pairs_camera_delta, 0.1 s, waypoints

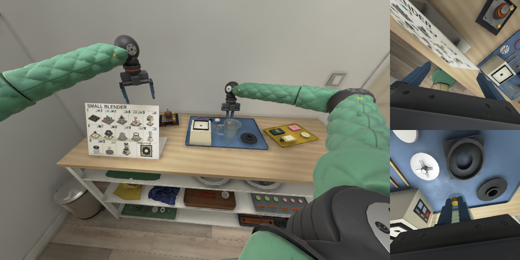R 231 -59 875, 0 95 31, 100 0 -1, 15. L -267 -156 639, 0 79 61, 91 -26 34, 110. Base. Camera 591, 0 -79 -62

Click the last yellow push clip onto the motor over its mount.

R: position x=-116 y=-36 z=+21 rotation rx=+0.2 ry=+26.3 rz=+20.8 grip=-5 | L: position x=+0 y=+0 z=+1 rotation rx=+0.0 ry=+0.0 rz=+0.0 | base forward=+0 left=+0 turn_left=+0.0
